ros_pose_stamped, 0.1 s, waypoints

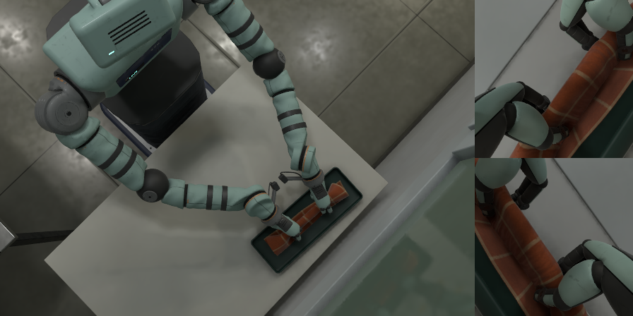R 735 -33 26, 37 -3 -93, 92 13 37, 9, tips 15 22 105, 18 46 106, 3 42 106. L 743 84 26, 37 -3 -93, -89 28 -36, 1, tips 13 -31 104, 18 -46 104, 3 -43 104. Base. Camera 579 -125 1451, -9 9 -99, 72 70 0
right_pose: {position: {x: 0.7345, y: -0.0330, z: 0.0259}, orientation: {x: 0.650, y: 0.736, z: 0.114, w: 0.153}}
right_gripper: {position: 0.0091}
right_thumb: {thumb_x: 0.0146, thumb_y: 0.0221, thumb_z: 0.1053}
right_index: {index_x: 0.0175, index_y: 0.0456, index_z: 0.1065}
right_middle: {middle_x: 0.0034, middle_y: 0.0420, middle_z: 0.1055}
left_pose: {position: {x: 0.7425, y: 0.0841, z: 0.0261}, orientation: {x: -0.588, y: 0.786, z: -0.123, w: 0.143}}
left_gripper: {position: 0.0013}
left_thumb: {thumb_x: 0.0133, thumb_y: -0.0305, thumb_z: 0.1036}
left_index: {index_x: 0.0179, index_y: -0.0455, index_z: 0.1045}
left_middle: {middle_x: 0.0033, middle_y: -0.0434, middle_z: 0.1043}
base: {forward: 0.0000, left: 0.0000, turn_left: 0.000}

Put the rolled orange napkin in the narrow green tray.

right_pose: {position: {x: 0.7351, y: -0.0331, z: 0.0261}, orientation: {x: 0.649, y: 0.737, z: 0.114, w: 0.153}}
right_gripper: {position: 0.0000}
right_thumb: {thumb_x: 0.0129, thumb_y: 0.0316, thumb_z: 0.1034}
right_index: {index_x: 0.0170, index_y: 0.0379, index_z: 0.1042}
right_middle: {middle_x: 0.0036, middle_y: 0.0396, middle_z: 0.1043}
left_pose: {position: {x: 0.7425, y: 0.0842, z: 0.0263}, orientation: {x: -0.588, y: 0.786, z: -0.123, w: 0.143}}
left_gripper: {position: 0.0000}
left_thumb: {thumb_x: 0.0128, thumb_y: -0.0330, thumb_z: 0.1032}
left_index: {index_x: 0.0177, index_y: -0.0434, index_z: 0.1037}
left_middle: {middle_x: 0.0033, middle_y: -0.0428, middle_z: 0.1040}
